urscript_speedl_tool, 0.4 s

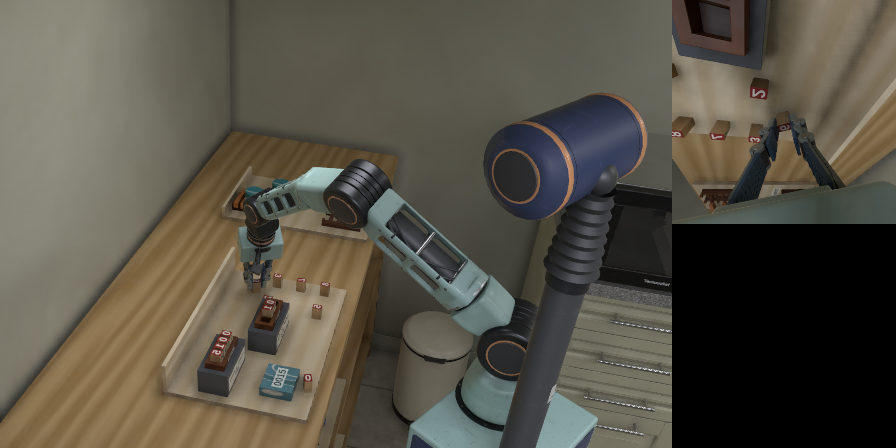R -119 1038 1381, -7 94 34, -97 2 -25, 21. Camera 1091, 4 53 85, 100 -7 0

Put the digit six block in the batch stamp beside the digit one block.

speedl(in_tool([0.069, 0.014, -0.143, 0.07, 0.00, 0.21]), a=5)
rq_move(235)
